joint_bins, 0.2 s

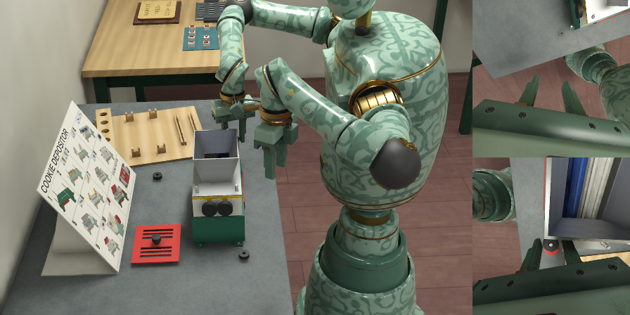R joints 108 18 -103 110 -112 93 -44, 397 -28 166, 1 0 -100, 96 29 1, 36. L joints 169 78 -134 130 164 -129 65, 312 348 327, -1 1 -100, -52 -85 0, 42. Torso joints 325. Base. Camera 411 1494 1125, -1 -83 -56, -100 3 -2

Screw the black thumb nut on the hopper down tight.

135 125 121 126 137 121 48 84 128 128 128 128 128 128 128 98 128 128 128 128
